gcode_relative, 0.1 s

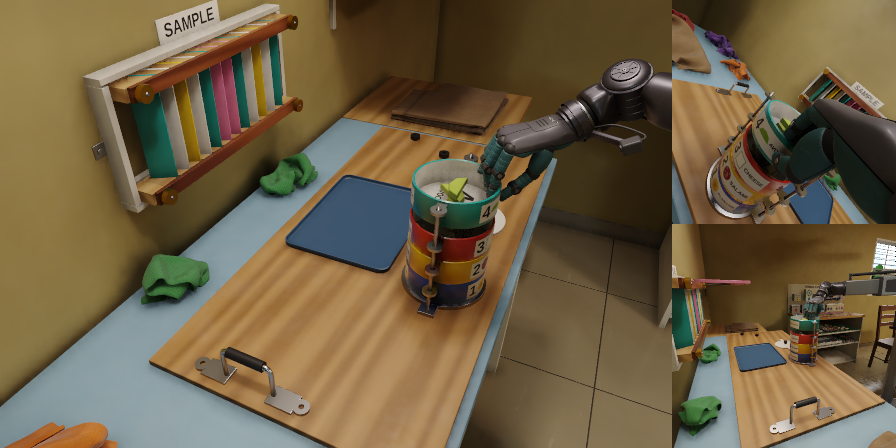R 564 -469 204, 35 7 -93, 92 17 36, 3, tips 15 39 121, 20 60 122, 4 54 122, -12 55 119, -27 67 108. Base. Camera 758 237 640, 7 -81 -58, -100 -7 -2

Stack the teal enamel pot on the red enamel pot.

G91 G1 X0.6 Y-0.4 Z-3.0 A0.0 B0.0 C0.0 S0.0
